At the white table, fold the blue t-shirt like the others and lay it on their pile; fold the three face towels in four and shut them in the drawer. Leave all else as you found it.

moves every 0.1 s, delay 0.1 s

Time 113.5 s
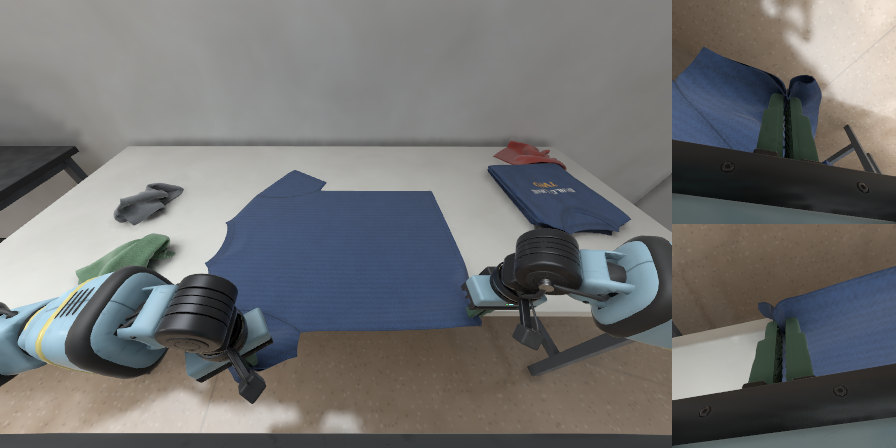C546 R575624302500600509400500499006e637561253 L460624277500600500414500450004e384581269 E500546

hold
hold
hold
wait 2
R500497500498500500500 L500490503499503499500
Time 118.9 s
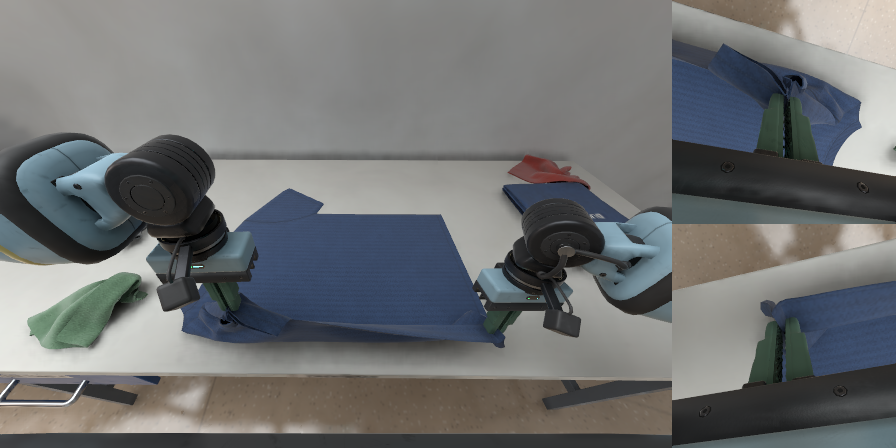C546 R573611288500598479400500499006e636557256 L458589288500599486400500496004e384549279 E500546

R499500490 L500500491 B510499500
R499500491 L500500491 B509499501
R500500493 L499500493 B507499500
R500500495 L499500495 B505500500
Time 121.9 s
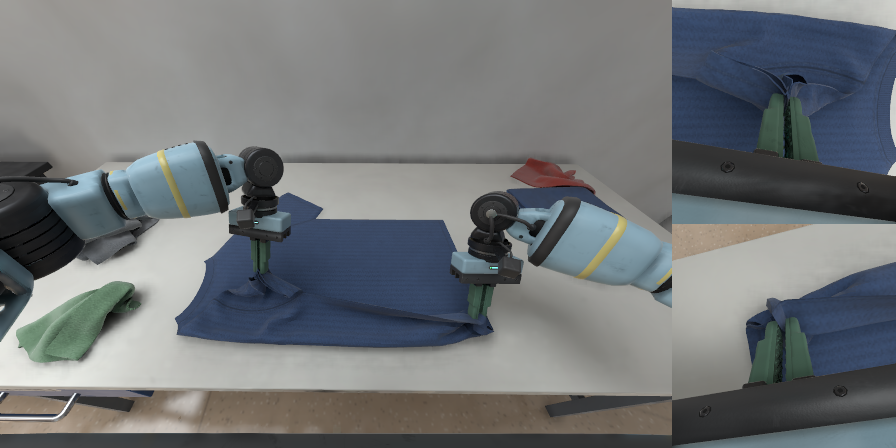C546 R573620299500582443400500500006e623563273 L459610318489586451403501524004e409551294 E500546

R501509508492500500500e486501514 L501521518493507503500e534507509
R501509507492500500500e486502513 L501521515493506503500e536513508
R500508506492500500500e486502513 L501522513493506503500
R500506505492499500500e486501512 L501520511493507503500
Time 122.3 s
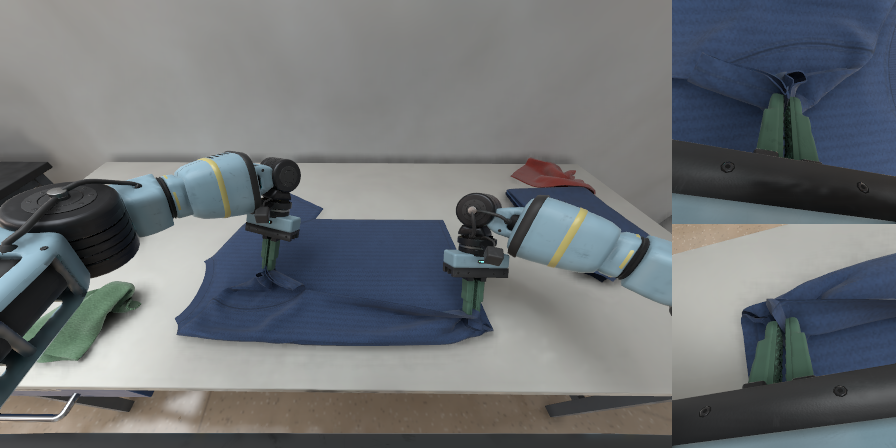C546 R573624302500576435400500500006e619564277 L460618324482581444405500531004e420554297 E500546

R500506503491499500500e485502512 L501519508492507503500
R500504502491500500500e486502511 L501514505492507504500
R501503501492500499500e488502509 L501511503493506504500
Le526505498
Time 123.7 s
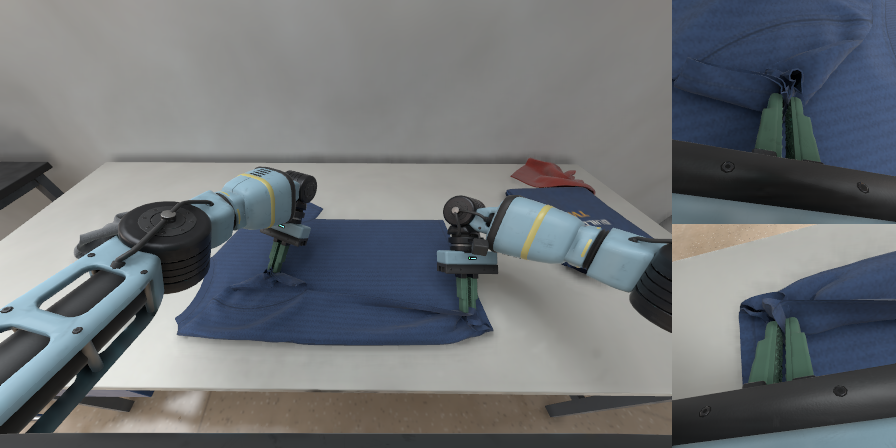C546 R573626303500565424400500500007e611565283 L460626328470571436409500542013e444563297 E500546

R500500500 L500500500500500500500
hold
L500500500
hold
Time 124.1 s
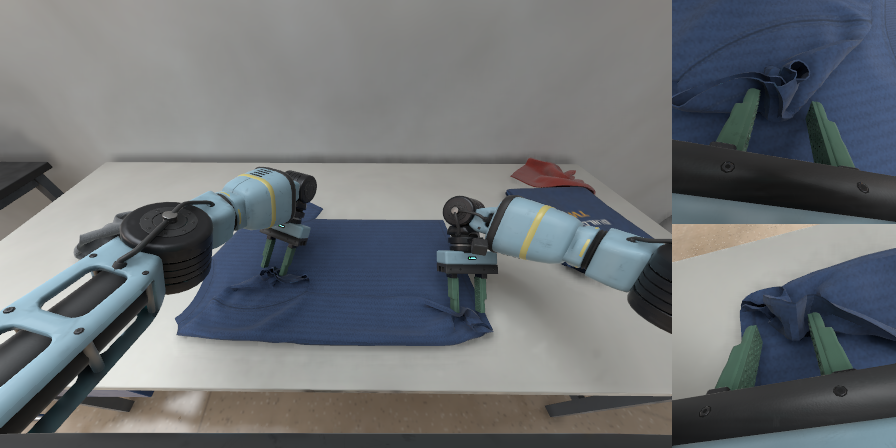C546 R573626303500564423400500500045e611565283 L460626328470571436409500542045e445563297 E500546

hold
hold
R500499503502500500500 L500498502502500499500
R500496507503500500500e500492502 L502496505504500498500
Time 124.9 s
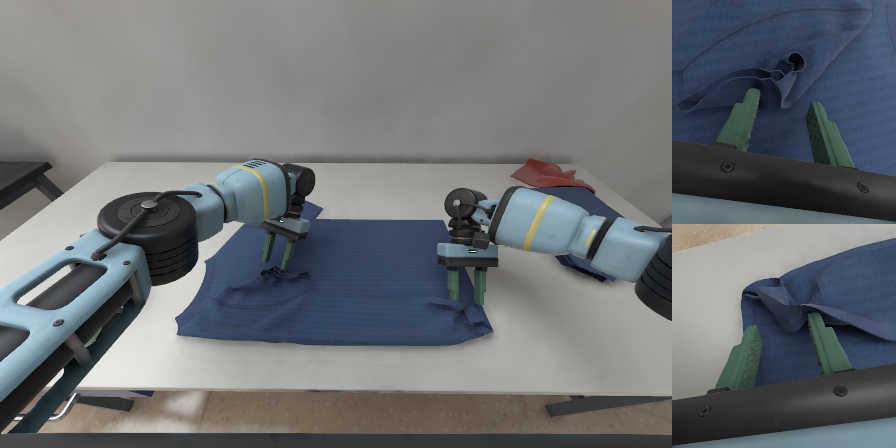C546 R573624307500569428400500500045e611561284 L461624331473577442409500542045e441559298 E500546

R503493511507500500500 L500492507508499497500
R507489512511500500503 L496489505510499496500
R511486513514500500500 L493487503511498495500
R512486513515500500500 L492486503511498495503
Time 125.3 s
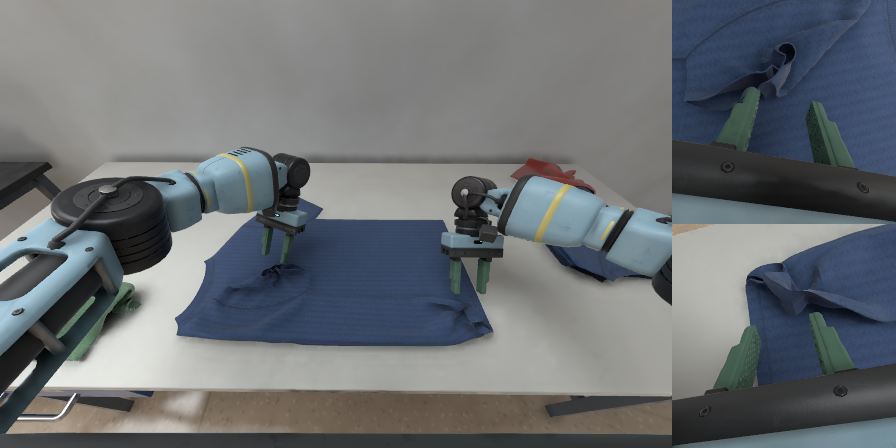C546 R575620312500578437400500500048e612557283 L460620334478585453409499541045e432554299 E500546

R512487513515500500500 L493486503511498495500
R512487514515500500500 L493486503511498495500e468482494
R511486514514500500500 L493486503511498495500
R511486513514501500500 L492486503510499495500
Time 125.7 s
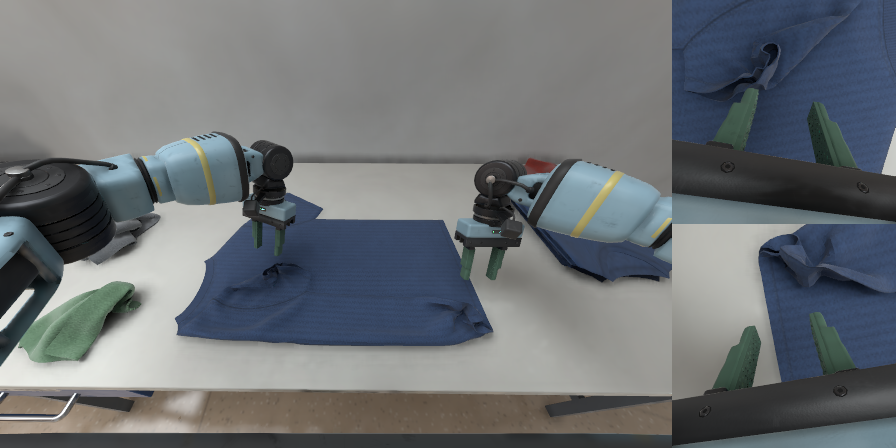C546 R580614318500590456400500499048e620552278 L457614335485593467408499539048e417547297 E500546

R511486514515501500500 L492486503510499495500
R512486514515500500500 L493485504511498496500
R512485514515500500500 L493485503511498496500
R511485513515500500503 L492485503511498495503
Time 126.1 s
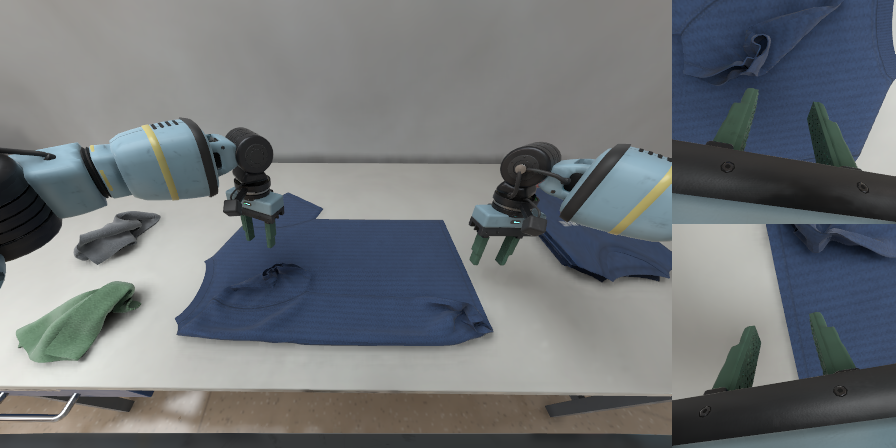C546 R585608324500597476400500500048e626548273 L454607336492598483407499536048e406541293 E500546

R511485514515500500500 L492486503511498495500
R512485514514500500500 L492485504511499495500
R509489511511500500500 L495489503508499497500
R504494505 L498495501
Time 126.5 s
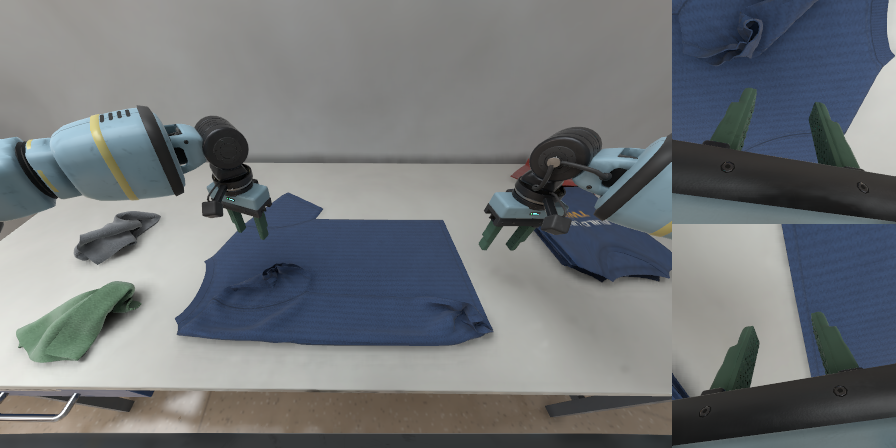C546 R590601330500600497400500500051e631545267 L451601338499600499406500534051e396538288 E500546

hold
hold
hold
B504498500
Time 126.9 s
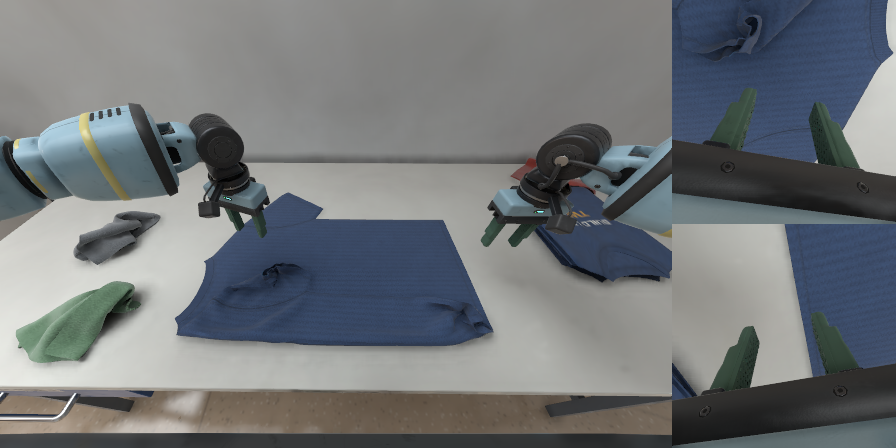C546 R591601331500600500400500500051e632545265 L451601338500600500406500534051e394537286 E500546

B513493500
B526487499
B538481499
B547476499
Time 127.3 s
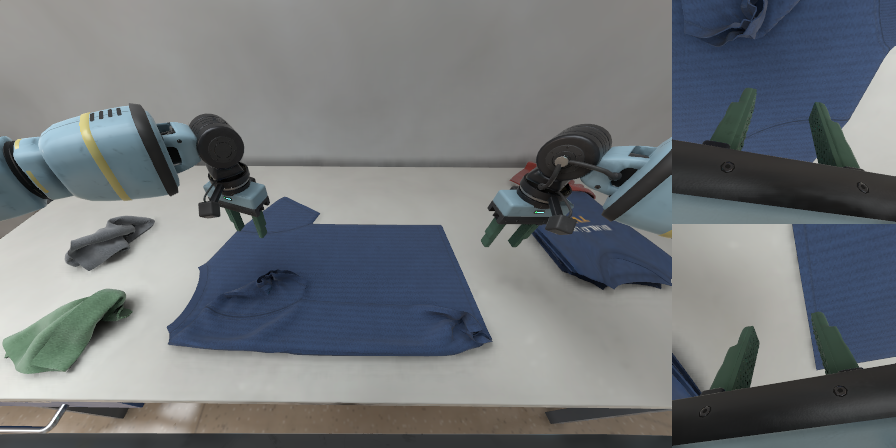C546 R591600331500600500400500500051e631545264 L451600338500600500406500534051e393538285 E500546

B552473499
B554473499
B552474499
B546477499
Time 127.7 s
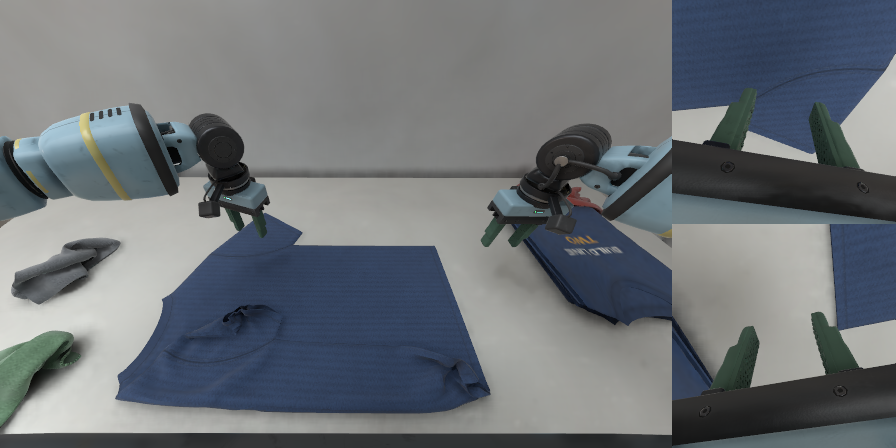C546 R590601331500600500400500500051e630545262 L451601338500600500406500534051e393537284 E500546

B537481499
B525487499
B512494499
L498499497501500499500
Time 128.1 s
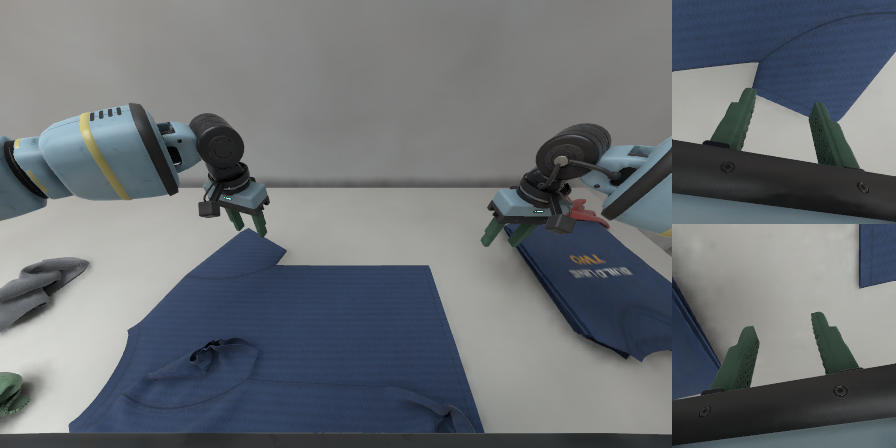C546 R590601330500600499400500500051e631545264 L450601337499600499406500534051e393537285 E500546

hold
L499499499
hold
hold
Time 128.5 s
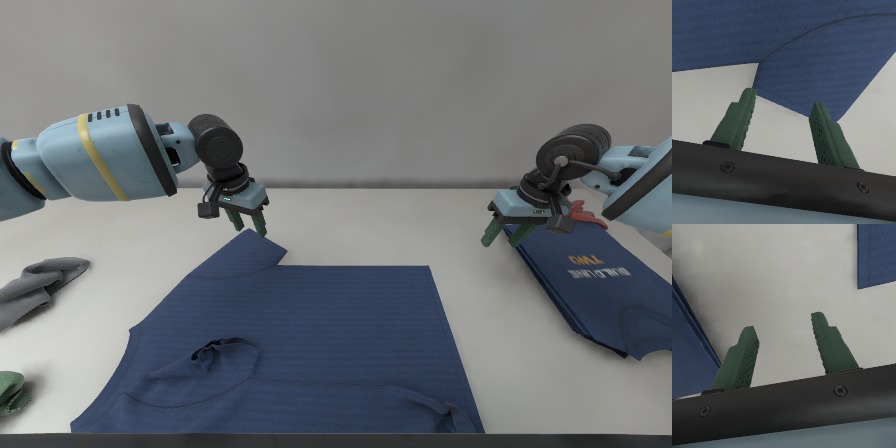C546 R591601331500600500400500500051e632545265 L451601338500600500406500534051e394538286 E500546

hold
hold
R495503500500507500497 L499503502500508500497
R490507500500513500500 L498507505500515500496
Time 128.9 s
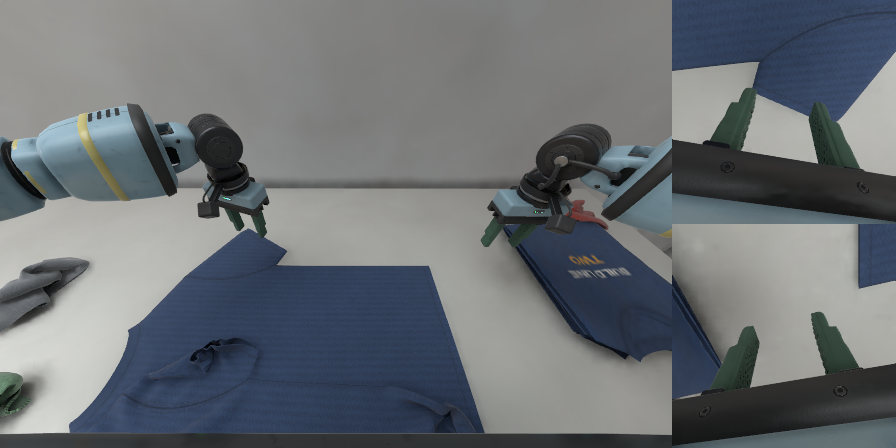C546 R590601331500600500400500501051e632545266 L451601338500600500406500535050e394538286 E500546

R488509500500516500500 L497510507500518500500
R488509499500516500500 L497509507500519500500
R488509499500516500500 L497508506500519500500
R488509499500516500496 L498508505501518500497
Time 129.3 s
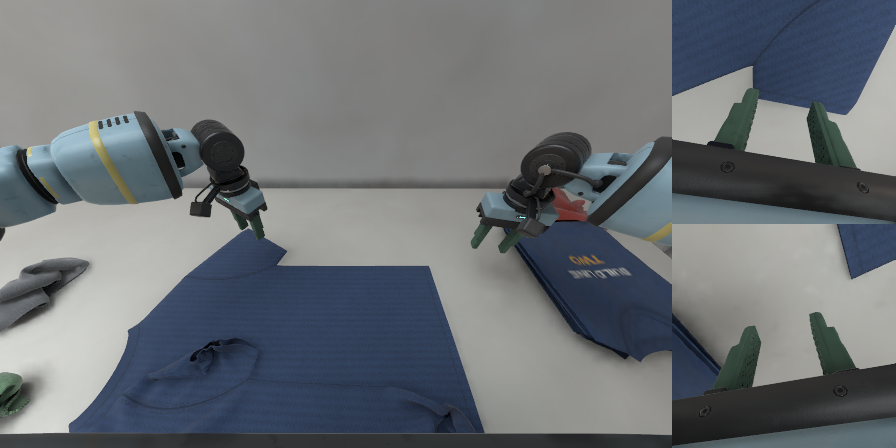C546 R585604330500600500403500524048e630546267 L449604340500600500419501559047e395540287 E500546

R488508500500516500500 L497509506501518500500
R488508500500516500500 L497509506500518501500e503503502
R488508499500516500500 L497509506500518501500e504500502
R488509499500516501497 L497508506500518500497
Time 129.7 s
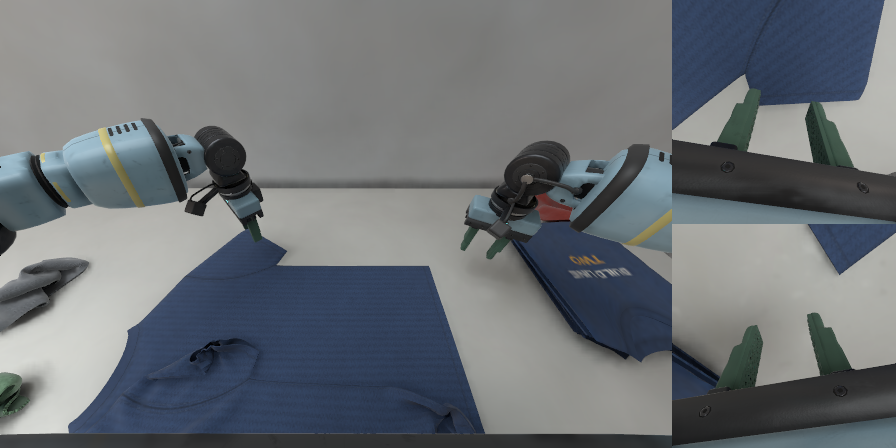C546 R580608330500600500412500547044e628548270 L448608343500600500438500579044e395542288 E500546

R488508500500516501500 L497507507500518500500
R489509499499516500500 L497510506500519500500
R489508500500516500500 L498509506501519500500
R488508500500516500497 L498508506501518500497
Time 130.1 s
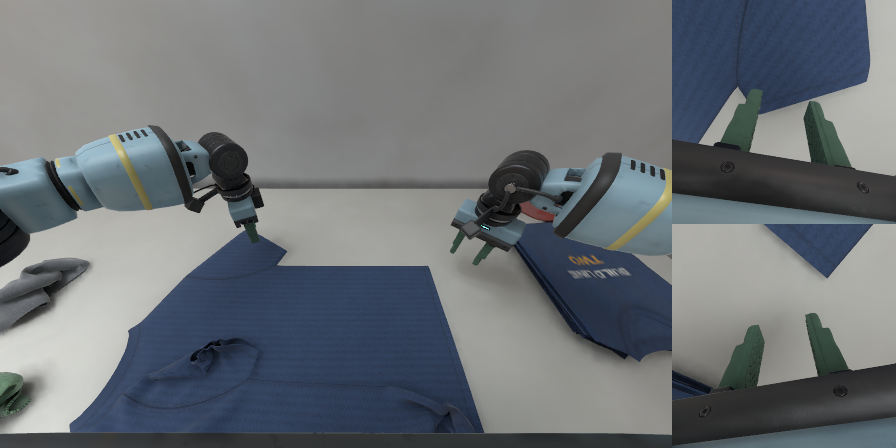C546 R575612330500600500425500566041e626550272 L447612346500600500462500593041e397544289 E500546

R488508499500516500500 L497508506500518500500
R488508499500516500500 L497508506500518500500
R488509500500516500500 L497508506500518501500
R488509500500515500497e494502506 L497508506501518501497
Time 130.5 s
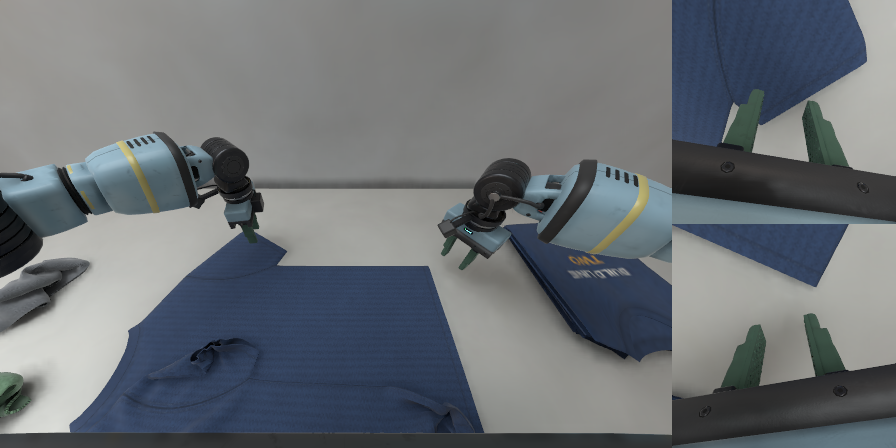C546 R570616330500600500444500583038e624552274 L446616348500600500489500599038e398547289 E500546

R489508499500515500500e494501506 L498509506501518500500
R488508499500516500500e494502506 L497509506500519500500
R488508499500516500500 L497508506500518500500
R488508500500516500497 L497508506500518500497e505502503
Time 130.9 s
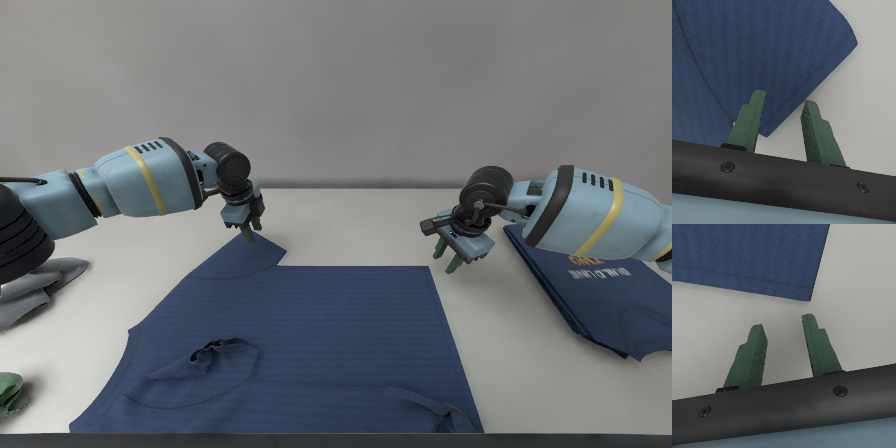C546 R565619329500600500464500593035e621553277 L445619351500600500516500599035e400549290 E500546

R488508500500516500500 L498508506500518500500e505501502
R489509500500516500500 L497509506501519500500
R489509499500516501500 L497509506501519500500
R489508499500515501500 L498508506500517501500
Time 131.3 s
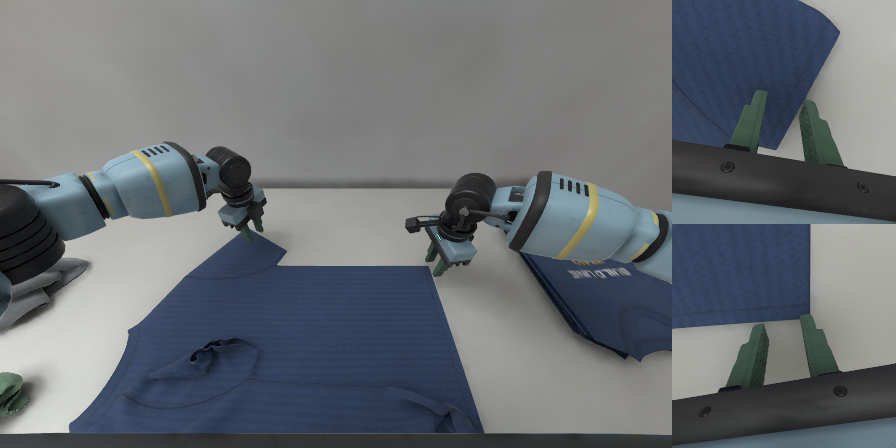C546 R559623329500600500491500600032e618556280 L443623354500600500546500589032e402551291 E500546

R493504500500509500500 L499504504500510501500
L499502501500503500497
R500500500 L499500500500500500497
R500500500500500500500 L500500500500500500500
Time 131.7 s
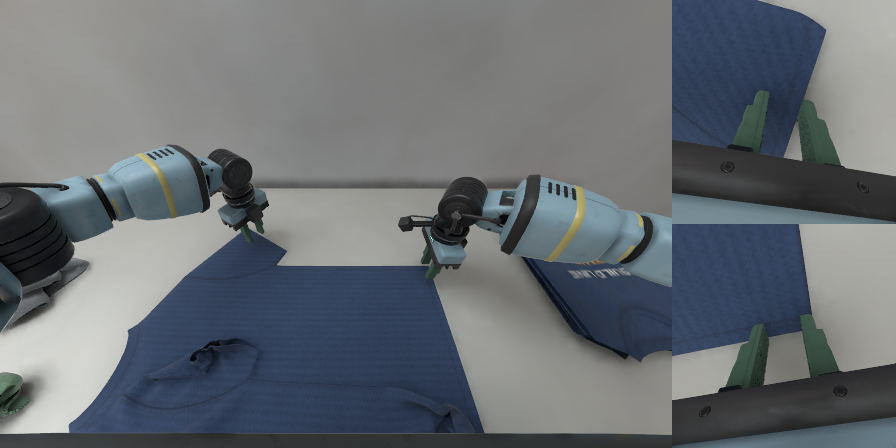C546 R558624329500600500499500600032e616556281 L443624355500600500554500584029e403552291 E500546

hold
hold
R501507500 L499506499
R503513501 L499513498500500500503
R504517501 L498516497
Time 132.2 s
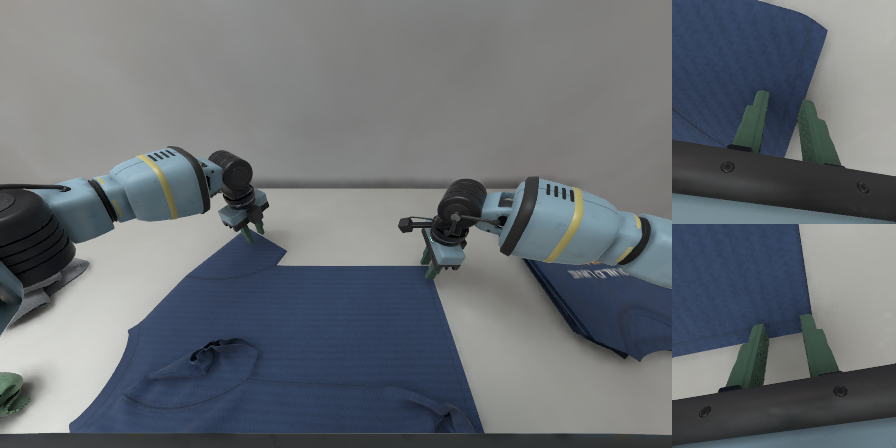C546 R558626329500600500499500600032e616557281 L443626354500600500554500584029e403552291 E500546

R504515501 L499514498
R503509501 L499509499
hold
R501502500
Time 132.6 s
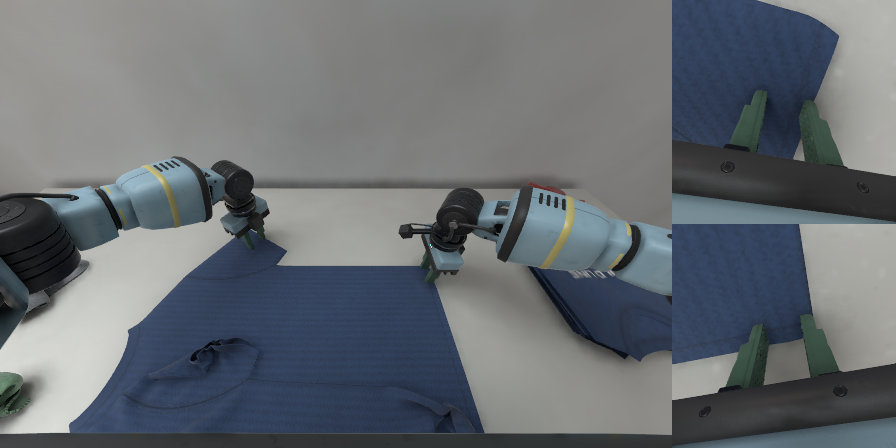C546 R559631330500600500499500600032e616559280 L442631354500600500554500584032e403555291 E500546

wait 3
R500502499500500500496 L499501499500500500495
R500502498500500500490 L499501498500500500490
R501502497 L498501498
R501502497500500500497 L498501498500500500496
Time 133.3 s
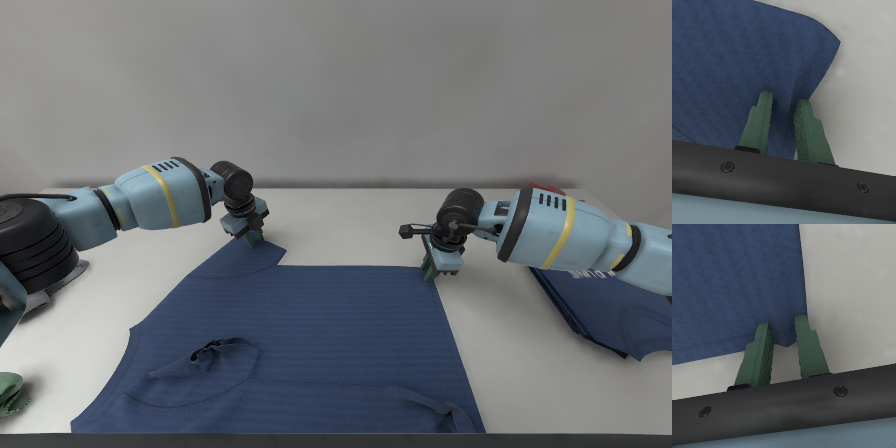C546 R559631329500600500499500600022e616559280 L442631353500600500554500584022e402555291 E500546

R501502496 L498501497
R500502497500500500495 L498502497500500500496
R500502497
R500502496499500500493 L498501498499500500493
